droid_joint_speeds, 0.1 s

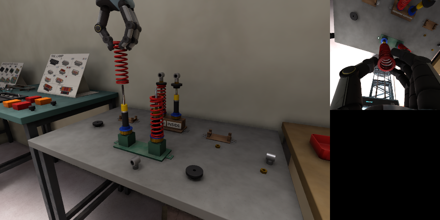R joints 9 19 26 103 -11 60 102, 655 128 387, 0 -2 -100, 18 -98 2, 40, tips 0 -30 175, 30 24 177, 0 34 179, -30 23 176. Torso joints 510. Camera 141 -244 343, 89 35 -30, 37 -93 0

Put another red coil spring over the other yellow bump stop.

[-0.12, 0.21, -0.11, 0.18, -0.15, -0.32, 0.14, 0.83, 0.000, 0.000, 0.000, 0.000, 0.000, 0.000, 0.000, 0.000, 0.000, 0.000, 0.000, 0.000, 0.000]
